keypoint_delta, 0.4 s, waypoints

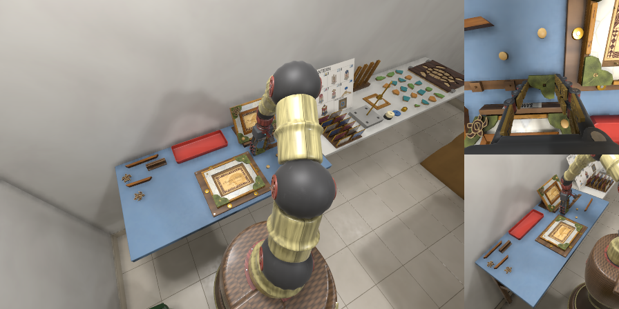R 148 869 656, 0 100 0, -90 0 -44, 60. Base. Camera 899, 0 81 58, 100 0 0

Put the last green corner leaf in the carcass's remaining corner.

R499480500492500495508500504 B500500500
